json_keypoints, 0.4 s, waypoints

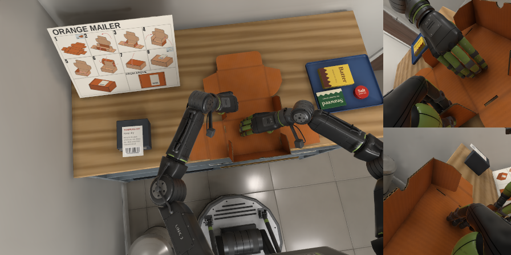R 507 -37 15, 1 3 -100, 2 100 3, 93, tips 15 -9 124, 21 100 126, 5 98 125, -13 101 122, -27 99 105. L 602 80 55, 18 0 -98, -2 100 -1, 0, tips 15 -39 124, 22 -51 125, 4 -52 125, -12 -52 122, -27 -49 110. Base. Camera 309 257 1026, 24 -4 -97, -13 -99 1
{"right": {"points": [505.2, -40.5, 135.4, 505.2, -93.4, 13.7, 507.9, 19.9, 17.3], "thumb": [15.1, -9.1, 124.0], "index": [20.8, 100.3, 125.6], "middle": [4.8, 98.2, 125.1], "ring": [-12.5, 100.9, 121.7], "little": [-27.4, 99.2, 105.0]}, "left": {"points": [580.9, 80.4, 173.4, 602.1, 90.0, 55.3, 602.5, 70.0, 55.4], "thumb": [14.8, -38.6, 124.0], "index": [21.5, -51.2, 125.2], "middle": [4.2, -52.0, 125.0], "ring": [-12.3, -52.0, 121.5], "little": [-27.1, -49.2, 109.6]}, "base": [0.0, 0.0, 0.000]}

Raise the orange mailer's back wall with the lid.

{"right": {"points": [504.8, -40.6, 120.3, 503.9, -88.3, -0.4, 506.2, 10.5, 1.0], "thumb": [15.2, -3.2, 124.0], "index": [20.7, 100.3, 125.8], "middle": [2.4, 103.8, 126.5], "ring": [-12.5, 100.7, 121.6], "little": [-28.5, 100.0, 104.9]}, "left": {"points": [542.9, 78.1, 180.5, 580.0, 87.9, 66.3, 580.8, 67.9, 66.7], "thumb": [16.2, -59.7, 115.1], "index": [20.1, -40.4, 120.6], "middle": [4.0, -47.1, 122.8], "ring": [-11.6, -47.6, 120.2], "little": [-27.0, -49.2, 109.6]}, "base": [0.0, 0.1, 0.000]}
